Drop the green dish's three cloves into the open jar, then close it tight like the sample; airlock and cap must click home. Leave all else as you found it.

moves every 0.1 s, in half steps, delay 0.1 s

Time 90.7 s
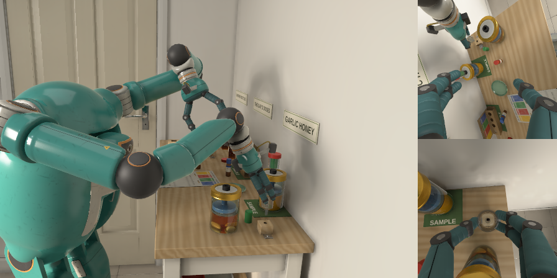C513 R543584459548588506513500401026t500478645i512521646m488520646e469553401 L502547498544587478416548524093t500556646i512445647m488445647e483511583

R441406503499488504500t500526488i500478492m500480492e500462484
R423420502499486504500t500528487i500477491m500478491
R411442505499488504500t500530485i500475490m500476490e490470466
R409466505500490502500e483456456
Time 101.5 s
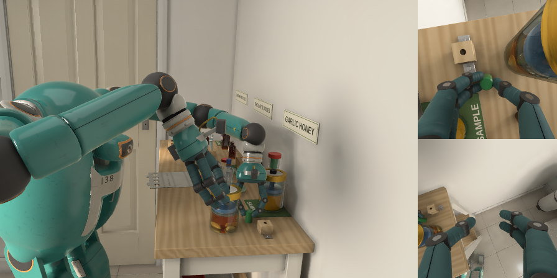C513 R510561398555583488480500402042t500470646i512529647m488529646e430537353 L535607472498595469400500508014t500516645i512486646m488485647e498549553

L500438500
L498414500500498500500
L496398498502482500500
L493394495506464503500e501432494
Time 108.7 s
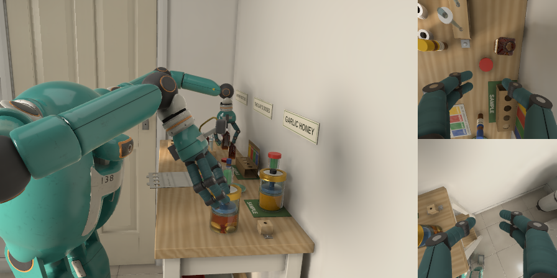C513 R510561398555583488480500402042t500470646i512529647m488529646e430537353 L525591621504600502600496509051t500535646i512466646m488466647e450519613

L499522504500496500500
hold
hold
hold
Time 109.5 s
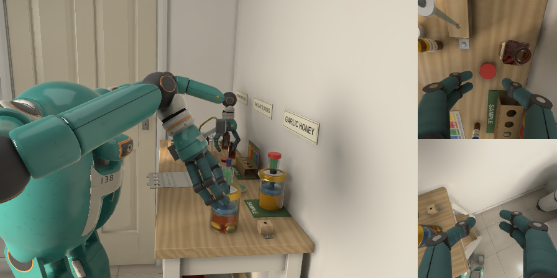C513 R510561398555583488480500402042t500470646i512529647m488529646e430537353 L525600623500600500599500513051t500535646i512466646m488466647e454523612

L504554502
L502536500
L500516500
hold
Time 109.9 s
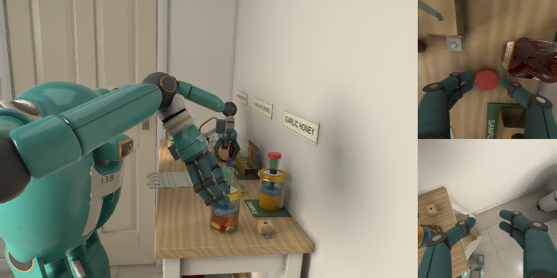C513 R510561398555583489480500402042t500470646i512529647m488529646e430537353 L525611623500600500599500513051t500535646i512466646m488466647e456527612

L500502500
Lt500495500i500504500m500504500
Li500505500m500505500
Lt500495500
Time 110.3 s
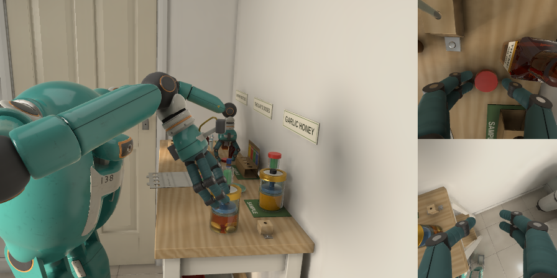C513 R510561398555583488480500402042t500470646i512529647m488529646e430537353 L525612623500600500599500513050t500534646i512467646m488467646e457527612

Lt500494500i500505500m500505500
Lt500494500i500505500m500505500
Lt500494500i500505500m500505500
Lt500494500i500505500m500505500
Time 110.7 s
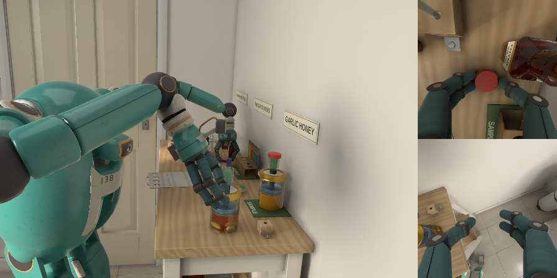C513 R510561398555583489480500402042t500470646i512529647m488529646e430537353 L526612623500600500599500513039t500528646i512473646m488472647e456527612

Lt500498499i500501500m500501500
Lt500489496i500506498m500506498
Lt500480493i500513496m500513496
Lt500475490i500518494m500518494
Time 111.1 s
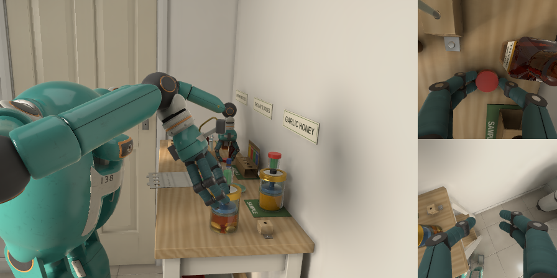C513 R510561398555583489480500402042t500470646i512529647m488529646e430537353 L526612623501600501599499513036t500527646i512474647m488474646e456527612

hold
Lt500477491i500518494
hold
hold
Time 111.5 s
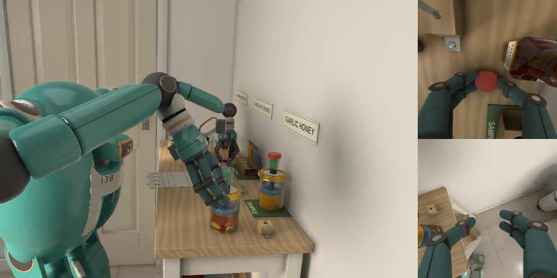C513 R510561398555583489480500402042t500470646i512529647m488529646e430537353 L525612623500600500599500513033t500525645i512475646m488475646e457527612

L500484500500502500500
L498462498500504500500
L497430494500506500500
L494406487500510500500
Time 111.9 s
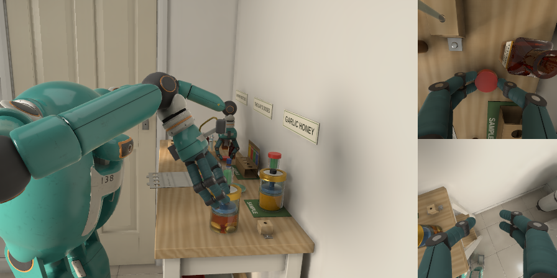C513 R510561398555583488480500402042t500470646i512529647m488529646e430537353 L525608623500600500599500512033t500525645i512475646m488475646e456526612

L491392473500514500500
L487388460500516502500
L485392446500518502500
L482398433500520500500
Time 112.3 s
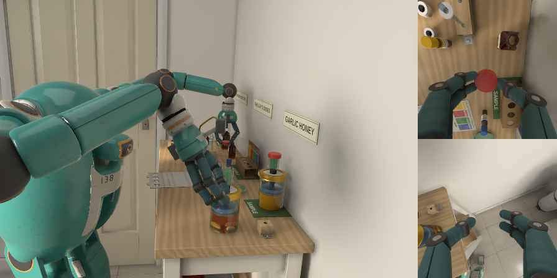C513 R510561398555583488480500402042t500470646i512529647m488529646e430537353 L524586617500600501600500502033t500525645i512475646m488475646e450519613

L480408421500522500500
L479418411500522502500
L480428401500524502500
L481436395498526502500
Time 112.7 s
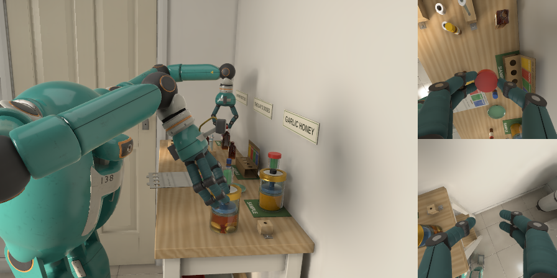C513 R509561398555583488480500402042t500470646i512529647m488529646e430537353 L520565600500600501599500486033t500525645i512475646m488475646e447514613

L482446391498526502500e524490485
L482454387500526500500e533486480
L485460383500526500500
L485466381500526502500
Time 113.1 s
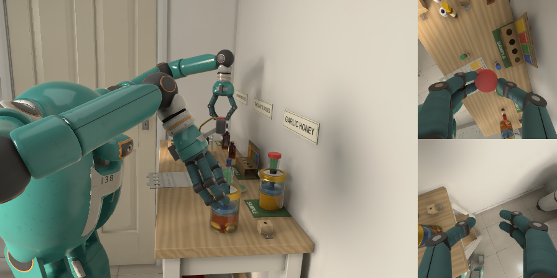C513 R510561398555583488480500402042t500470646i512529647m488529646e430537353 L516553576500600501594500467033t500525645i512475646m488475646e452512610

L487472379498528502500
L489476378498528500500
L492482376500528500500
L493488376500528500500
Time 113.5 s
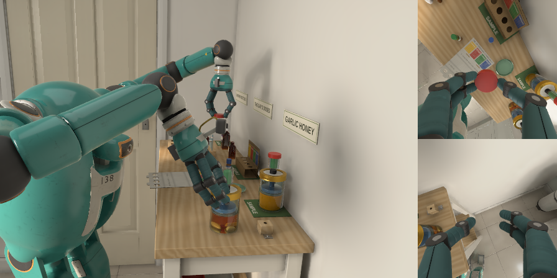C513 R510561398555583488480500402042t500470646i512529647m488529646e430537353 L513546550500600501586500449033t500525645i512475646m488475646e465511602

L495492376500526500500e566486426
L498496375498526502500e561484419
L498498375498526502500e551474412
L500502375498524500500e546476407
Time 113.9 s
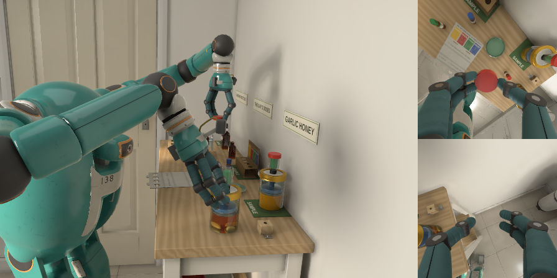C513 R510561398555583488480500402042t500470646i512529647m488529646e430537353 L512544523500600501573501432033t500525645i512475646m488475646e480508586

L504508375500524498500e545488401
L506514376500522500500
L505516378498522500500
L509524378498520500500
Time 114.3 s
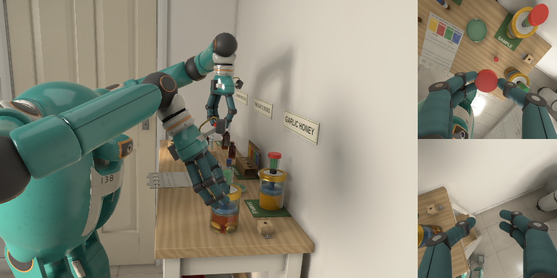C513 R510561398555583488479500402042t500470646i512529647m488529646e430537353 L512545496500600501560501420033t500525645i512475646m488475646e490505563

L511530380498518500500
L513536385500516498500
L513548399500514498500
L512556419498512500500
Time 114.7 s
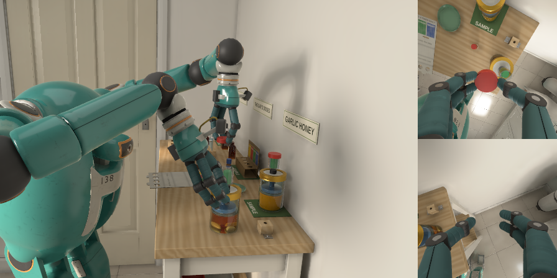C513 R510561398555583488479500402042t500470646i512529647m488529646e430537353 L514552470500600501548501412033t500525645i512475646m488475646e494508539

L509552457
L504538486498502498500
L500520500
hold
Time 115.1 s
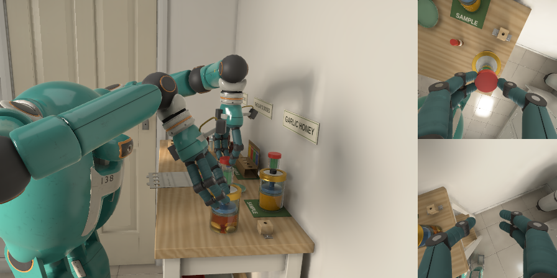C513 R510561398555583488480500402042t500470646i512529647m488529646e430537353 L516562458500600500543500410033t500525645i512475646m488475646e495513529

hold
hold
L504508502
L505516505
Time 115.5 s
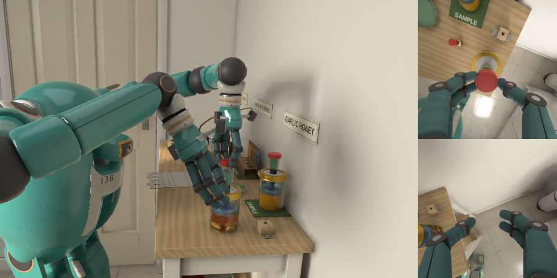C513 R510561398555583489480500402042t500470646i512529647m488529646e430537353 L516563458501600500543500410033t500525645i512475646m488475646e496514529

L503516504
L500512502t500478492i500519494m500519494
L500510500
L500510500
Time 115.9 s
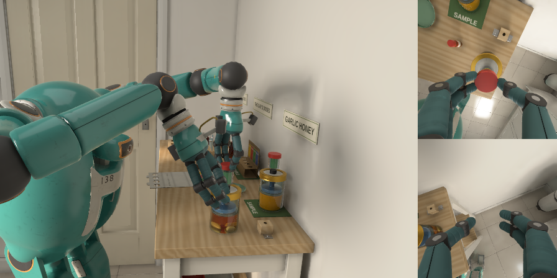C513 R510561398555583488480500402042t500470646i512529647m488529646e430537353 L517566459500600500543500410033t500525645i512475646m488475646e496515530

hold
hold
hold
hold
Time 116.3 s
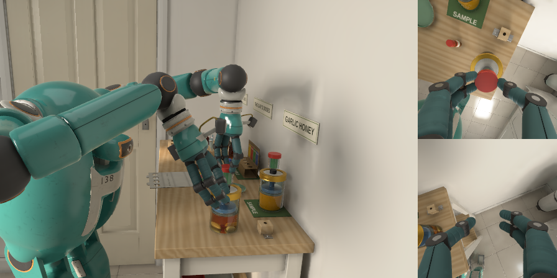C513 R510561398555583488480500402042t500470646i512529647m488529646e430537353 L517568459500600500543500410033t500525645i512475646m488475646e496516530

L500510500t500475491i500521493m500521493
L500518500t500473489i500523492m500523492
L500520500
L502522500t500472489i500523492
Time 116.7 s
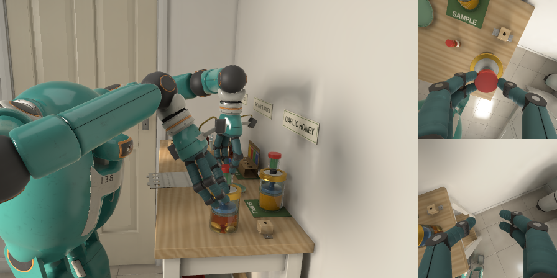C513 R509561398555583488480500402042t500470646i512529647m488529646e430537353 L517568459501600500543499410032t500525645i512475646m488475646e496516530

L502522500
Lt500471487i500522493m500522493
hold
hold
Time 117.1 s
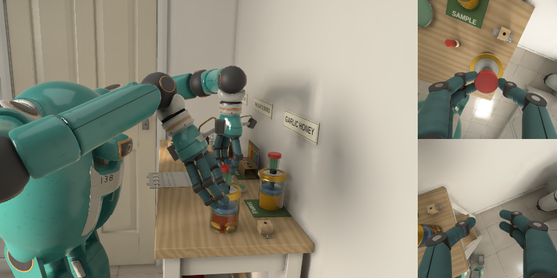C513 R509562398555583488480500402042t500470646i512529647m488529646e430537353 L517569459501600500543499410032t500525645i512475645m488476645e496517530

L502528500t500467484i500526491m500526491
L502534500t500461478i500532487m500532487
Lt500460477i500533486
Lm500533486
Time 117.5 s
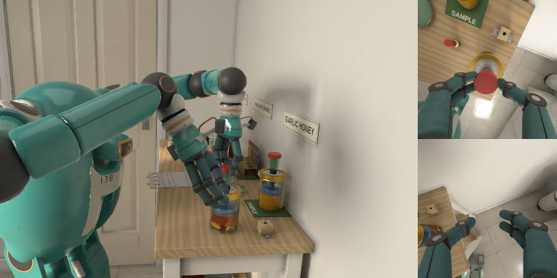C513 R509561398555583488480500402042t500470646i512529647m488529646e430537353 L517569459501600499543499410031t500523644i512475645m488475645e497517530

hold
hold
L500518500
L500508500
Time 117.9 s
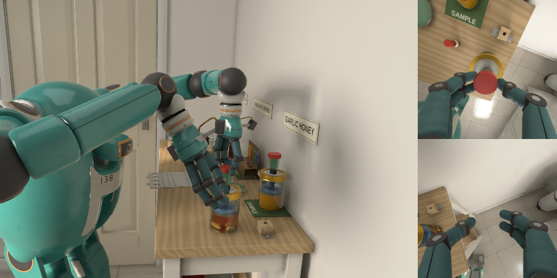C513 R509562398555583488480500402042t500470646i512529647m488529646e430537353 L517570459501600500543499410031t500523644i512475645m488475645e497517530

L500502500
L500496502
hold
L500498500500500500500
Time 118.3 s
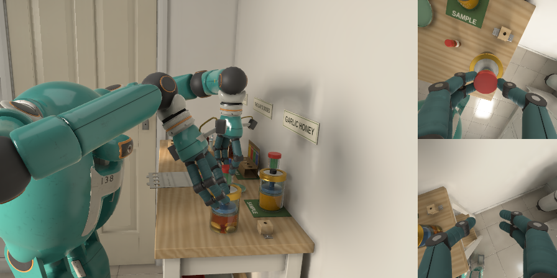C513 R510561398555583489480500402042t500470646i512529647m488529646e430537353 L517569459500600500543500410031t500523644i512475646m488475646e497517530

L500498500
hold
hold
hold
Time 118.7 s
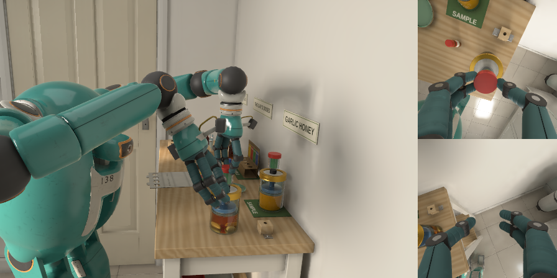C513 R510561398555583488480500402042t500470646i512529647m488529646e430537353 L517569459500600500543500410031t500523644i512475646m488474646e497517530

hold
L500500500
hold
hold
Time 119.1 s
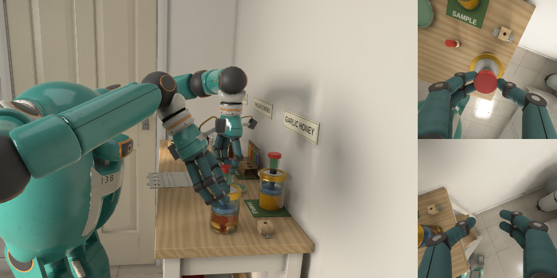C513 R510561398555583488480500402042t500470646i512529647m488529646e430537353 L517569459500600500543500410031t500523644i512475646m488474646e496517530

hold
Lt500471486i500525491m500525491
Lt500491497i500508498m500508498
Lt500501500i500499500m500499500
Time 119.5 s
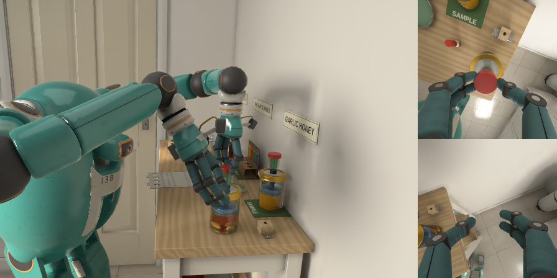C513 R510561398555583488480500402042t500470646i512529647m488529646e430537353 L517569459500600500543500410031t500523644i512475646m488474646e496517530

Lt500502500i500498500m500498500
Lt500502500i500497500m500497500
Lt500503500i500496500m500496500
hold
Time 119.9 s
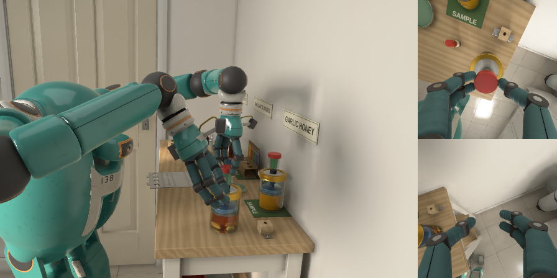C513 R510561398555583488480500402042t500470646i512529647m488529646e430537353 L517569459500600500543500410038t500527644i512472646m488472646e496517530

Lt500502500m500499500
Lt500503500m500499500
Lt500503501i500499500
L500498500t500503501
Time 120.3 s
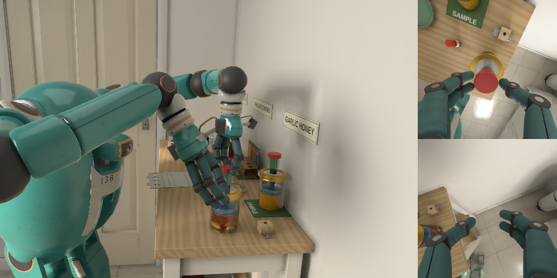C513 R510561398555583488480500402042t500470646i512529647m488529646e430537353 L517569459500600500543500410043t500529644i512469646m488469646e496517530

L500486500
L497472506498500498500t500506500i500495500m500494500
L489456523491500489500t500513500i500488500m500487500
L478450544482500480500i500488500
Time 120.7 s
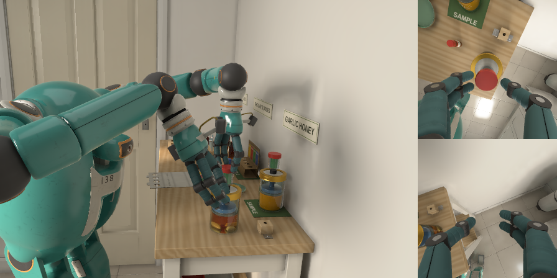C513 R510561398555583489480500402042t500470646i512529647m488529646e430537353 L517566459501600500543499410048t500533645i512468646m488468646e496515531

L470462565475500471500
L464482576472500466500m500497500
L462494580470500466500
L460498580472502468500
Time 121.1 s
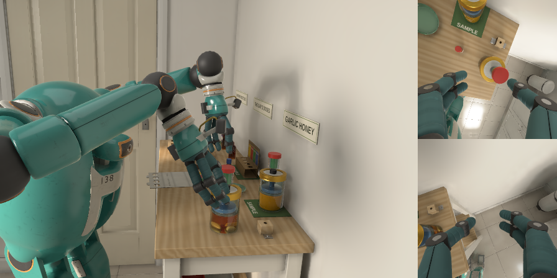C513 R510561398555583489480500402042t500470646i512529647m488529646e430537353 L511558471521596483541475412071t500544645i512456646m488457646e494510555

L465498566481502475500
L474498545490500487500
L487500523495500495500
L497500508
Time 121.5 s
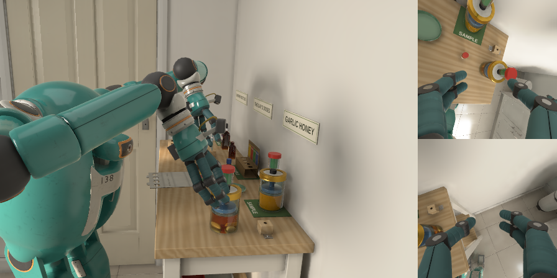C513 R509561398555583489480500402042t500470646i512529647m488529646e430537353 L504557485538587468534455417071t500545645i512456646m488456646e486511577

hold
hold
hold
hold
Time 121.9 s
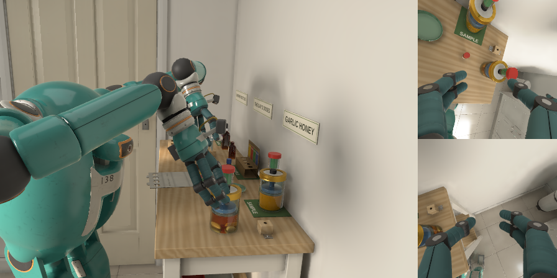C513 R510561398555583488480500402042t500470646i512529647m488529646e430537353 L503557486539586467533454418071t500545645i512456646m488456646e485512579

hold
hold
hold
hold
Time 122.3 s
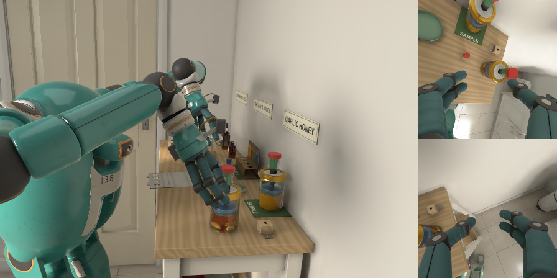C513 R510561398555583488480500402042t500470646i512529647m488529646e430537353 L503557486539586468533454418071t500545645i512456646m488456646e485512579

hold
hold
hold
hold
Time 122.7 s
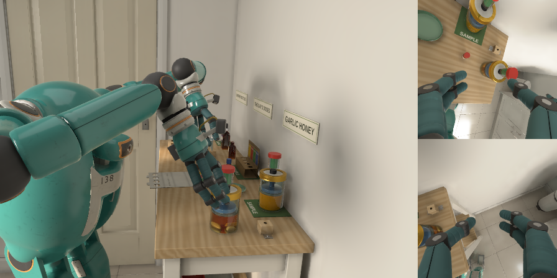C513 R510561398555583488480500402042t500470646i512529647m488529646e430537353 L503557486539586468533454418071t500545645i512456646m488456646e485512579

hold
hold
hold
hold
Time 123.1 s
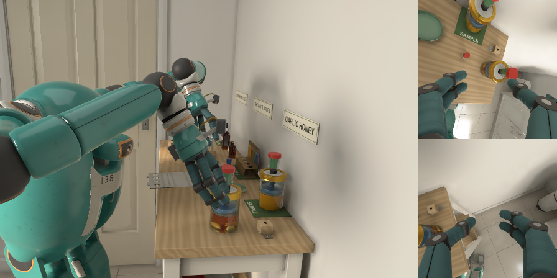C513 R510561398555583488480500402042t500470646i512529647m488529646e430537353 L503557486539586468533454418071t500545645i512456646m488456646e485512579

done
